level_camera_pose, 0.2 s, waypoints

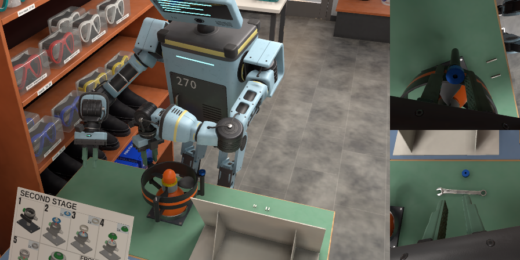R -400 1058 1357, -4 81 -59, -100 0 7, 24. L -183 1088 1420, 0 100 0, 81 0 58, 33. Base. Camera 1259, 0 56 83, 100 1 0
R400765589496581441400500507024 L454772605500600500581500558033 B500500500

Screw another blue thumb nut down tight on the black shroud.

L454772605500600500572500570001
